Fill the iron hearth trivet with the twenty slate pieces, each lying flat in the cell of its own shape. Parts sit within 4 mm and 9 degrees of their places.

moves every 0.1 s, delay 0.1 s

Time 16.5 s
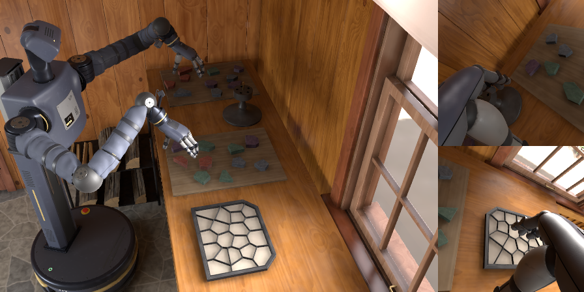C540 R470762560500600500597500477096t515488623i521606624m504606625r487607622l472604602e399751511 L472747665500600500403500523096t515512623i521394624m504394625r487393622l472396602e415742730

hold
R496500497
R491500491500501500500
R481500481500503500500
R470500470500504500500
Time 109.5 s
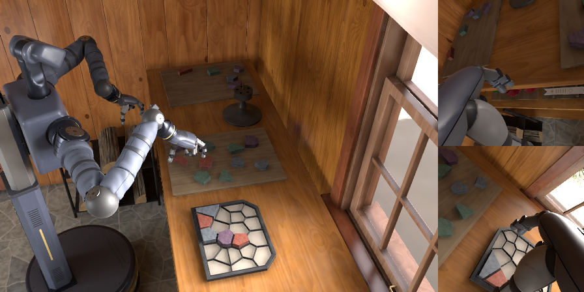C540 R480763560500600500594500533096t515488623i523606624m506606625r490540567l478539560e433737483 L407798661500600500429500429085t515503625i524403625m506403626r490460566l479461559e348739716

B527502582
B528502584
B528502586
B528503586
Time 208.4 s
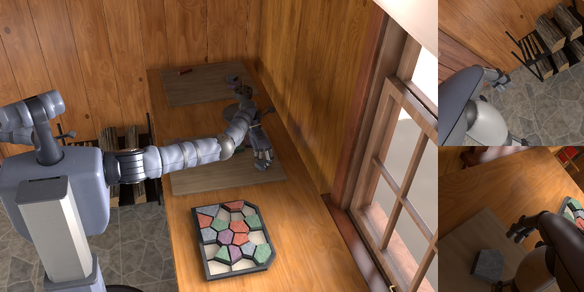C540 R551813605499600499548500412066t515506625i524587626m506587626r490540566l479539560e506756555 L343798587500600500532500405085t515503625i524403625m506403626r490460566l479461559e271739561

hold
hold
hold
hold
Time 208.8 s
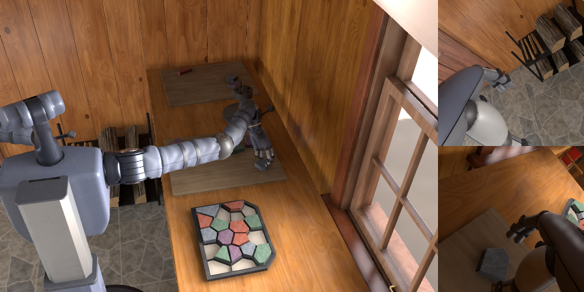C540 R552813606500600500549500413066t515506625i524587626m506587626r490540566l479539560e506756555 L343798587500600500532500405085t515503625i524403625m506403626r490460566l479461559e271739561

hold
R501506499t500505500i500495500m500495500
R501513499
R500516500500499500500i500495500m500495500
R500515500t500504500i500495500m500495500
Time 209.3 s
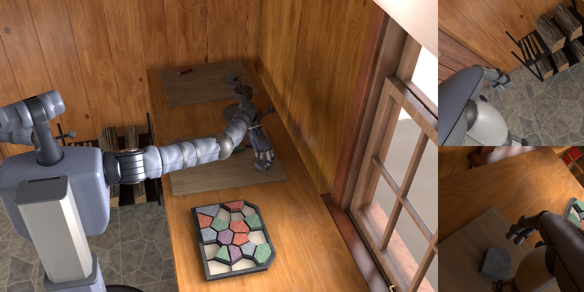C540 R552817605500600500549500413057t515510625i524582626m506583626r490540566l479539560e505757556 L343798587500600500532500405085t515503625i524403625m506403626r490460566l479461559e271739561

R500511500t500504500i500495500m500495500
R500508500t500504500i500495500m500494500
Rt500504500i500495500m500494500
Rt500504500i500495500m500494500
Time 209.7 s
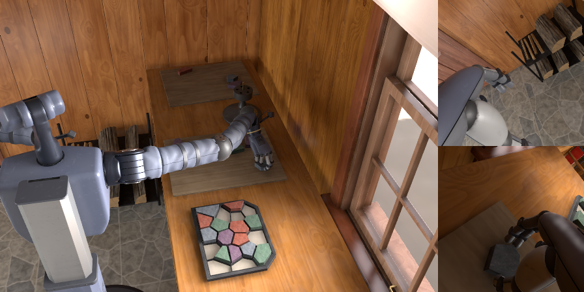C540 R552822605500600500550500413047t515514625i524576626m506576626r490540566l479539560e505759556 L343798587500600500532500405085t515503625i524403625m506403626r490460566l479461559e271739561

Rt500499500i500494500m500500499
Ri500494500
Rt500503499i500499499m500497499
Rt501510499i499498499m500494499r500500499l500500499
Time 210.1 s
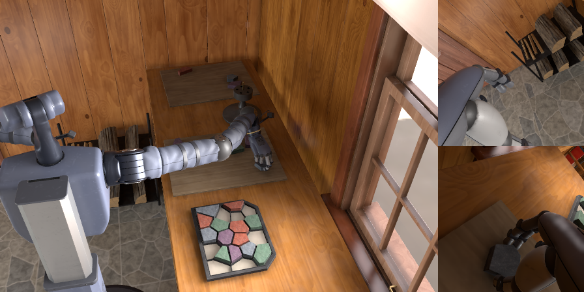C540 R552822605500600500550500413045t515513625i524571626m506575625r490540566l479539560e505759556 L343798587500600500532500405085t515503625i524403625m506403626r490460566l479461559e271739561

Rt501515498i499496499m500493499r500500497l501500497
Rt501515498i499494499m500493498
R500498500r500500497l501500497
R500490500m500492498r500500497
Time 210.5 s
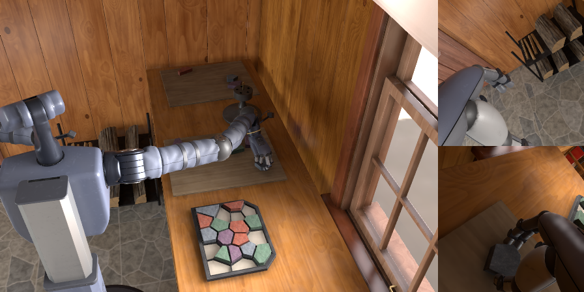C540 R552822605500600500550500413042t515516624i524572625m506574625r490540563l479539557e505759556 L343798587500600500532500405085t515503625i524403625m506403626r490460566l479461559e271739561

R499481498t500514498l500500498
R497477493500497500500r500500497l500500498
R494478485500494500500
R490484473500490500500r500501497l500501498
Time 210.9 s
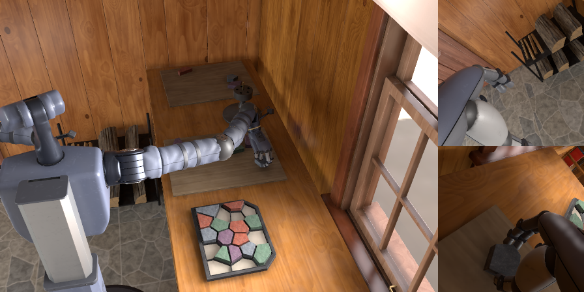C540 R551814604500600500552500415042t515516624i524571625m506574625r490540560l479539554e509754549 L343798587500600500532500405085t515503625i524403625m506403626r490460566l479461559e271739561

R486491464500486500500
R482495456500482500500
R479496450500479501500r500501498l500501498e509453443
R478497446500478501500e502455443
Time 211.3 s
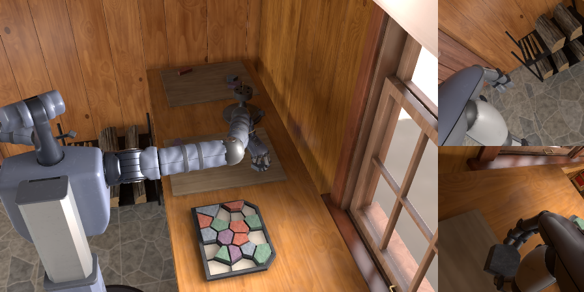C540 R545811587501600500570499429042t515516624i524571625m506574625r490541558l479540552e515736526 L343798587500600500532500405085t515503625i524403625m506403626r490460566l479461559e271739561

R477499444500478501500
R477500444499478501500r499502499l500501500
R477501445499478501500
R477502446499478501500e480465453
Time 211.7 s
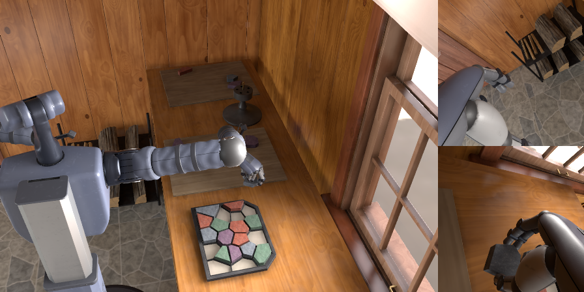C540 R535810563501600500590499456042t515516624i524571625m506574625r490543556l478542551e511717504 L343798587500600500532500405085t515503625i524403625m506403626r490460566l479461559e271739561

R477503446499478501500e476469454
R480504451500480501500
R483504458500483500500
R487504470500488500500
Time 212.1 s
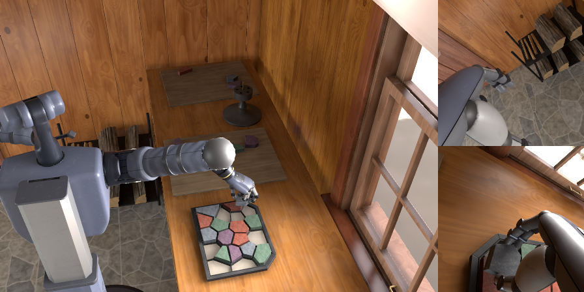C540 R527812543500600500599500483042t515516624i524571625m506574625r490543556l478542551e503708490 L343798587500600500532500405085t515503625i524403625m506403626r490460566l479461559e271739561

R492504481500492501500
R496503491
R499501497499499500500
hold
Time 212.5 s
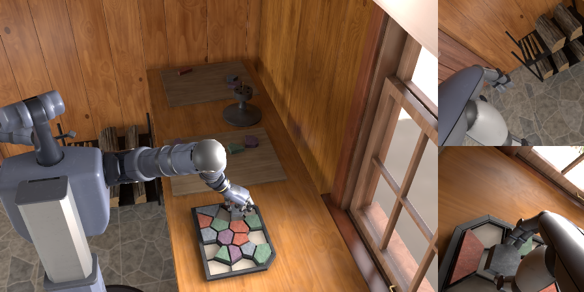C540 R522814534500600501600500497042t515516624i524571625m506574625r490543556l478542551e498704483 L343798587500600500532500405085t515503625i524403625m506403626r490460566l479461559e271739561

hold
R500500500500500500500
R500503500
R501507500501499500500
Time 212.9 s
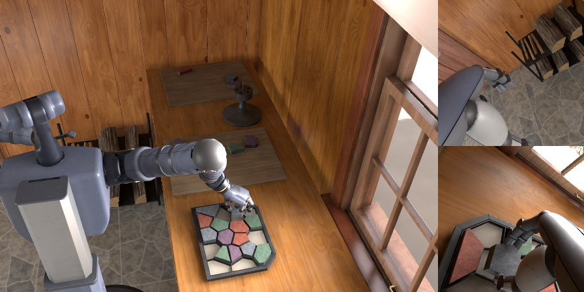C540 R523814534500600500600500497042t515516624i524571625m506574625r490543556l478542551e498704483 L343798587500600500532500405085t515503625i524403625m506403626r490460566l479461559e271739561

R501508500
R500507500
R500504500
R500501500
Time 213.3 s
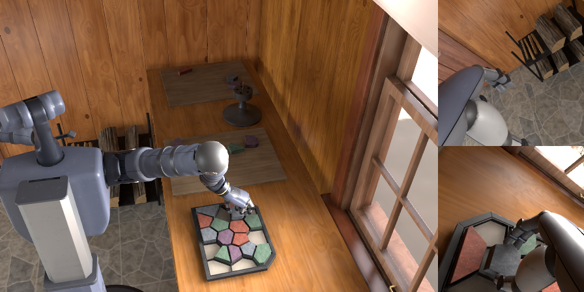C540 R523817534500600501600500498042t515516624i524571625m506574625r490543556l478542551e500706484 L343798587500600500532500405085t515503625i524403625m506403626r490460566l479461559e271739561

hold
hold
R500500500t500507499i500497499m500496499
R500501500t500501500i500499500m500499500
R500500500t500499500i500502500m500502500
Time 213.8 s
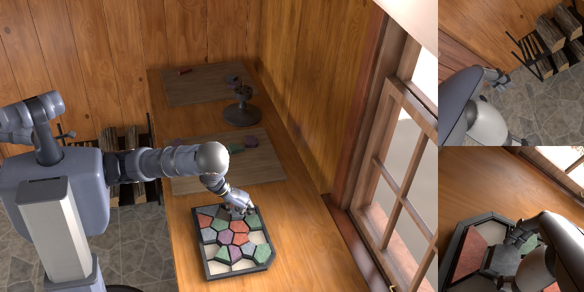C540 R523818534500600501600500498043t515515624i524571625m506574625r490543556l478542551e500707484 L343798587500600500532500405085t515503625i524403625m506403626r490460566l479461559e271739561

R500498500t500498500i500503500m500503500
R500497499t500497500i500504500m500504500
R499496499t500493500i500511500m500508500r500499502l500499501
R499494500t500486500i500518500m500515500r501497503l501498505
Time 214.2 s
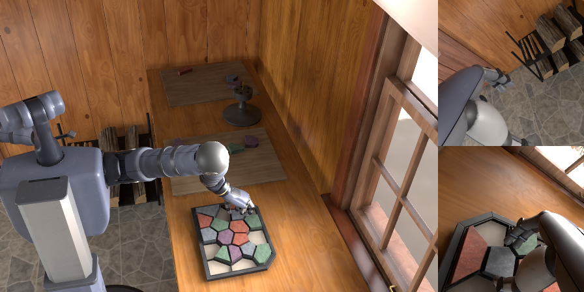C540 R523817534500600501600500498050t515512624i524576625m506578625r490543556l478542551e499706484 L343798587500600500532500405085t515503625i524403625m506403626r490460566l479461559e271739561

R499491502t500484500i500519500m500518500r500499505l500499503
R496489507500502500500t500490500r500499503l501499505e498496499
R491488514500505500500r500501504l501499504
R483491529500509500500r500501504
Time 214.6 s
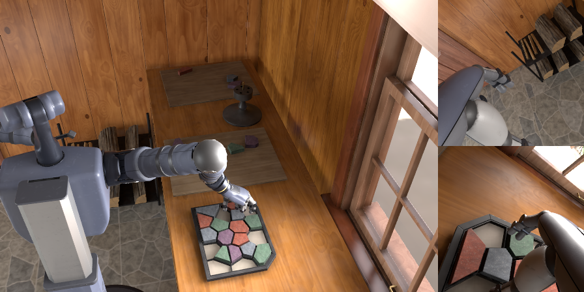C540 R522813536500600501600500495085t515496624i524596625m506597625r490541561l478540556e499704484 L343798587500600500532500405085t515503625i524403625m506403626r490460566l479461559e271739561

R475495543500513500500l500499502
R470497551500515500500r500500502
R469498553500516500500e530544552
R468499553500516500500r500499501e525551557
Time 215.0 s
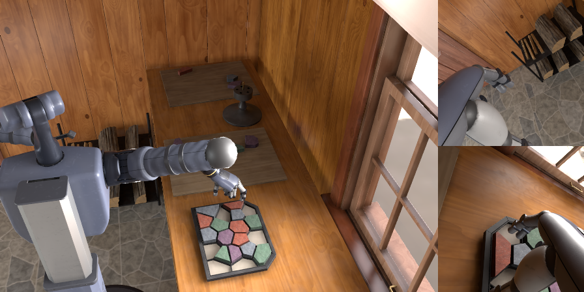C540 R511810554501600501597500476086t515496624i524597625m506597625r490542565l478539559e511718503 L343798587500600500532500405085t515503625i524403625m506403626r490460566l479461559e271739561

R467499554500517500500
R467499554500517500500r500499501
R470500551500515500500
R480500534500510500500
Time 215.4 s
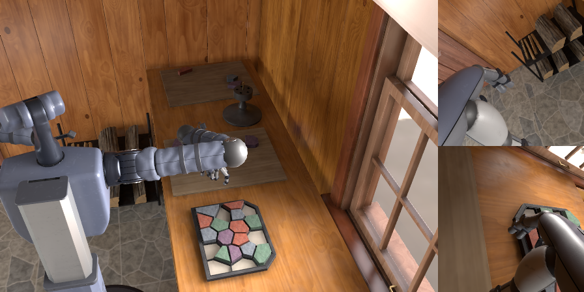C540 R497810578501600501588500452086t515496624i524597625m506597625r490541566l478539559e515740530 L343798587500600500532500405085t515503625i524403625m506403626r490460566l479461559e271739561

R490500515500505500500
R496499505
R497500504500501501500
R496501506500502501500
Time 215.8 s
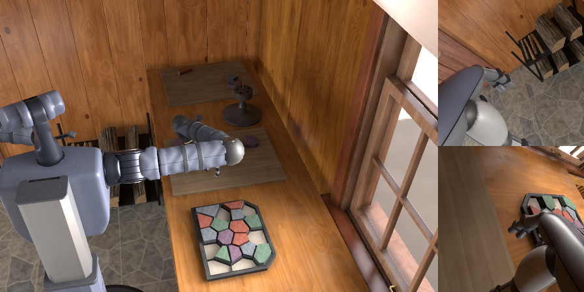C540 R492809585500600500584500446086t515496624i524597625m506597625r490540566l478539559e514745536 L343798587500600500532500405085t515503625i524403625m506403626r490460566l479461559e271739561

R496501507500502500500
R496501507500502500500
R495501506500502500500e498501508 Le500500499
R495500506500502500500
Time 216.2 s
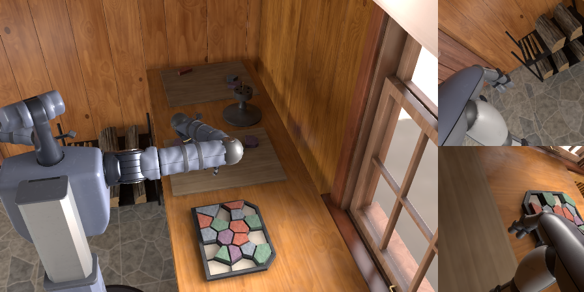C540 R490810588500600500582500443086t515496624i524597625m506597625r490540566l478539559e513747540 L343798587500600500532500405085t515503625i524403625m506403626r490460566l479461559e271739561

R497499507501502500500
R497499507501502500500
R497499506500502500500e498501508
R496500505500502500500e498498510
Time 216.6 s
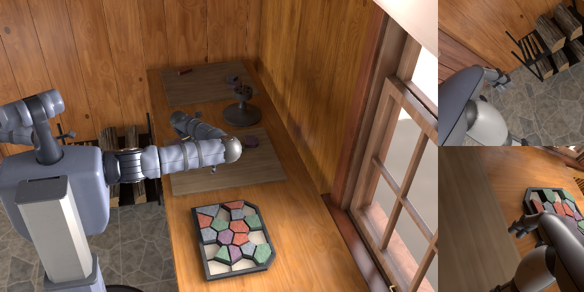C540 R489810591500600501580500441086t515496624i524597625m506597625r490540566l478539559e512747543 L343798587500600500532500405085t515503625i524403625m506403626r490460566l479461559e271739561

R496500506500502500500
R496500507500502500500
R496500506500502500500e497494510 Le500500499
R493500512500504500500e494493517
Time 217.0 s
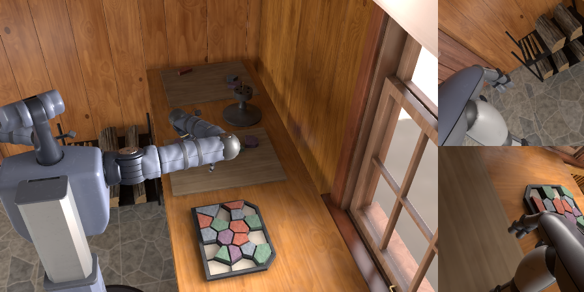C540 R487810594500600500579500438086t515496624i524597625m506597625r490540566l478539559e511746547 L343798587500600500532500405085t515503625i524403625m506403626r490460566l479461559e271739561

R482500531500509500500e484496537
R472502547500514500500e471500554
R467502554500516500500e464496557
R466504553500516500500e457489555 Le501500500
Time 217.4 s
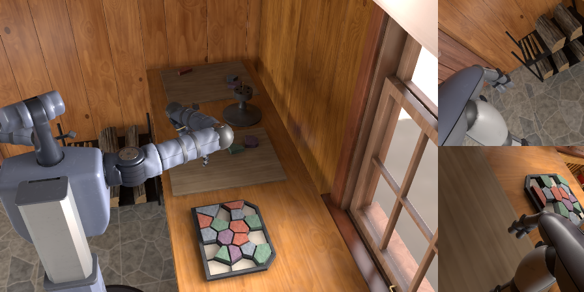C540 R478810609500600500568500426086t515496624i524597625m506597625r490540566l478539559e500745566 L343798587500600500532500405085t515503625i524403625m506403626r490460566l479461559e271740561

R467503553500516500500e450483553 Le500500499
R470503551501516500500e447488546
R475502545501514500500
R480503535501511500500
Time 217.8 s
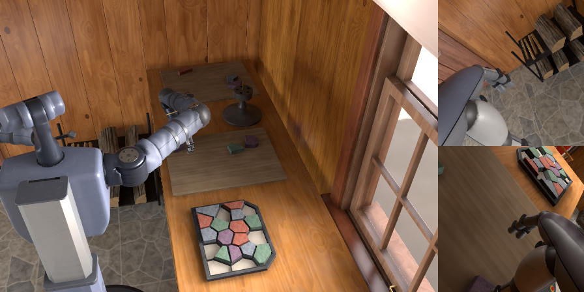C540 R465812631500600500548500412086t515496624i524597625m506597625r490540566l478539559e478741587 L343798587500600500532500405085t515503625i524403625m506403626r490460566l479461559e271739561

R487504523501507500500
R493503512501504500500
R497502505
hold
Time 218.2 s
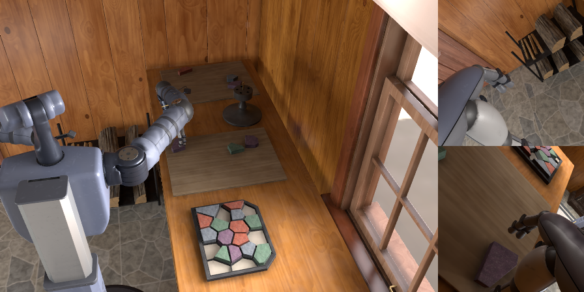C540 R459813640500600500539500408086t515496624i524597625m506597625r490540566l478539559e469744592 L343798587500600500532500405085t515503625i524403625m506403626r490460566l479461559e271739561

hold
hold
hold
R501506499t500505500i500495500m500495500
R501513499
